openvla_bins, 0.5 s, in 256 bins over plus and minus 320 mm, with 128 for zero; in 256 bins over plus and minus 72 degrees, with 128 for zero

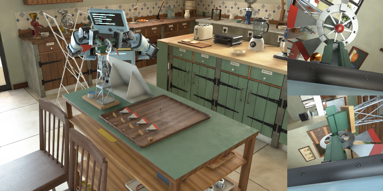R -271 -334 1798, 63 51 -59, -15 82 56, 0. L -233 -343 1822, -57 38 -72, 15 -82 -55, 12. Base. Camera 1692, -1 -92 -40

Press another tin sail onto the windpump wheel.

129 128 129 128 128 128 0 125 129 126 127 128 128 0 128 128 128
